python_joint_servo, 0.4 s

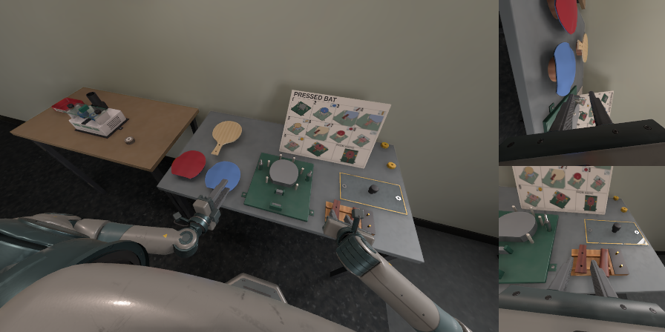R joints 8 40 -52 136 -13 -89 -112, 482 -225 907, 72 -10 -68, -14 -99 0, 43. L joints 8 53 -73 127 -61 -67 20, 470 229 928, 98 -9 -20, 21 17 96, 36. Torso joints 842. Base. Camera 125 22 1565, 59 18 -79, 29 -96 0
right.servo_j([0.146, 0.697, -0.901, 2.368, -0.225, -1.545, -1.957])
right.gripper.move(0.043)
left.servo_j([0.139, 0.918, -1.281, 2.215, -1.067, -1.177, 0.342])
left.gripper.move(0.036)
torso.move(0.842)
base.move(0.000, 0.000, 0.000)

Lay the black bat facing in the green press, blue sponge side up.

right.servo_j([0.146, 0.697, -0.901, 2.369, -0.224, -1.546, -1.957])
left.servo_j([0.186, 1.002, -1.407, 2.255, -0.951, -1.304, 0.223])
